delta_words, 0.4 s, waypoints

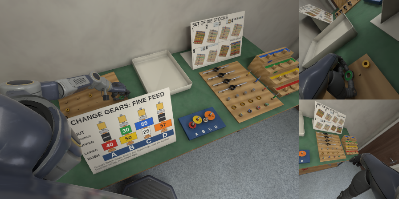R 527 288 134, 0 100 0, 40 0 92, 96, tips 15 -12 123, 21 106 124, 4 106 125, -13 107 122, -28 104 102. L -169 734 510, 0 100 0, -89 0 -46, 15, tips 17 -24 106, 18 -65 108, 6 -43 74, -10 -41 65, -21 -39 59. Base. Head 24 56. Camera 739, 0 83 56, 100 0 0

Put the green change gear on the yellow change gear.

R right 0 tipaway 0 L up 9 close 15t501493498i501507498m500500495r500500495l501499496 B500500500
